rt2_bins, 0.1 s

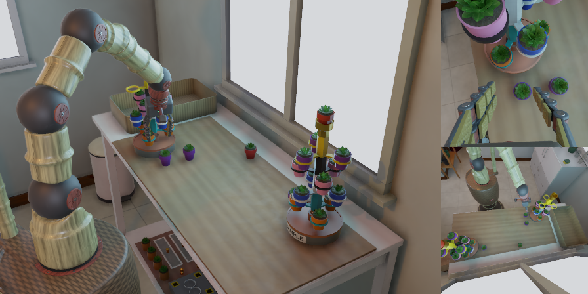R 613 222 157, 21 32 -93, 82 -57 -1, 66. Base. Camera -464 -925 992, 68 54 -50, 61 -79 -2

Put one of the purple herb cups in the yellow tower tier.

0 131 126 119 128 128 129 128 128 128 128
